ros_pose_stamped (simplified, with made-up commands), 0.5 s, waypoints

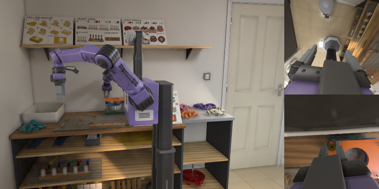R 233 -891 1017, 4 -34 -94, -99 -11 0, 28. L 499 98 1207, 0 0 -100, 0 -100 0, 94. Base. Camera 273 1319 1417, -18 -97 -17, -98 18 0
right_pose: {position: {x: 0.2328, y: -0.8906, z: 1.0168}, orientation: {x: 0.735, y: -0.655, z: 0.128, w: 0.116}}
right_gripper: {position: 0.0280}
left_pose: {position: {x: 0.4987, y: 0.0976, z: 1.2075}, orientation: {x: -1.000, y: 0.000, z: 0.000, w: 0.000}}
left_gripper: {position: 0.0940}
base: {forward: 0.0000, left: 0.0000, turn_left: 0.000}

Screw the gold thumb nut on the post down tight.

right_pose: {position: {x: 0.2323, y: -0.8900, z: 1.0164}, orientation: {x: 0.580, y: -0.796, z: 0.101, w: 0.141}}
right_gripper: {position: 0.0219}
left_pose: {position: {x: 0.4987, y: 0.0974, z: 1.2075}, orientation: {x: -1.000, y: 0.000, z: 0.000, w: 0.000}}
